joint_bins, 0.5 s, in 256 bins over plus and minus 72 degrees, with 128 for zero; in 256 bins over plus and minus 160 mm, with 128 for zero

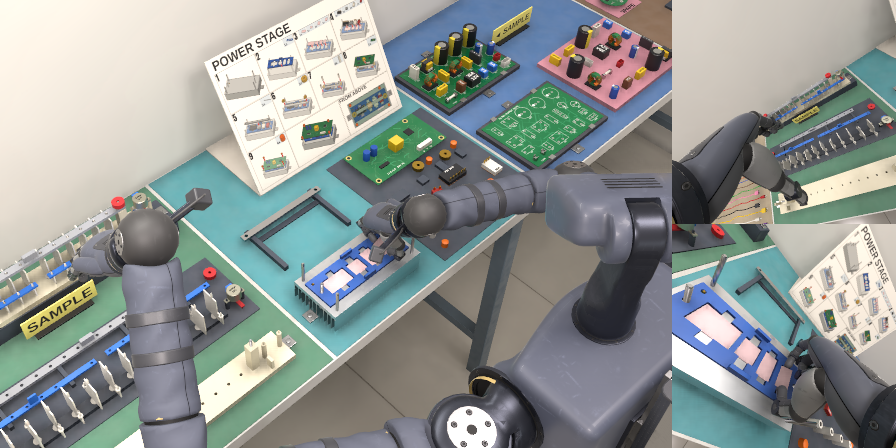R joints 61 28 -72 110 28 -96 63, 536 -89 43, 1 -18 -98, 100 5 1, 18, tips 15 24 107, 17 69 108, 7 45 65, -10 42 57, -22 41 52. L joints 98 67 -59 93 74 -97 30, 540 420 353, 0 0 -100, -99 -17 0, 96, tips 15 12 123, 21 -106 124, 4 -106 125, -13 -107 122, -28 -104 102. Torso joints 628. Base. Camera -208 688 1333, 49 -44 -75, -65 -76 1

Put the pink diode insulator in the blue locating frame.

128 128 128 128 128 128 128 65 128 122 129 128 136 129 128 128 128 128 128 128 128 128 128 128 128 128 128 128 128 128 255 128 128 128 128 128 128 128 128 128 128 128 128 128 128 128 128 128 128 128
